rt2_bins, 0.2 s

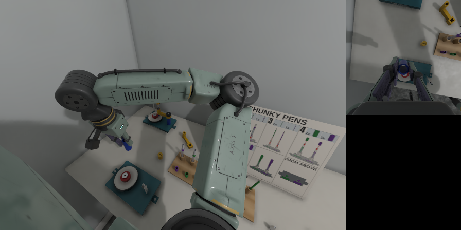R 384 333 984, 21 4 -98, 18 -98 0, 24. Base. Camera 230 41 1345, 67 37 -64, 48 -88 0

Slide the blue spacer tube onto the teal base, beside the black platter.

0 123 131 128 128 128 128 223 128 128 128
